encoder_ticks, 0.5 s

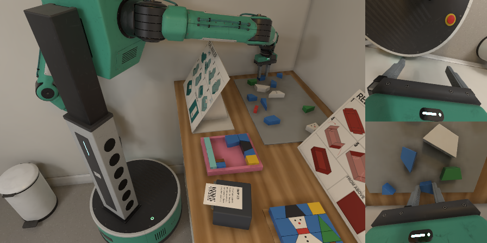R joints 75 45 -101 54 -86 67 142, 693 -482 902, -1 0 -100, -74 67 1, 32. L joints -27 15 -26 67 1 -37 69, 85 241 467, -1 0 -100, -64 77 0, 110. Torso joints 780. Base. Camera -564 -813 1593, 63 45 -63, 55 -83 -5
2901,2559,899,2667,1069,2809,3661,32,1740,2215,1750,2808,2057,1632,2836,110,780,0,0,2048

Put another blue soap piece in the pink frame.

2937,2598,901,2731,1059,2838,3687,26,1740,2215,1750,2808,2057,1632,2836,110,780,0,0,2048
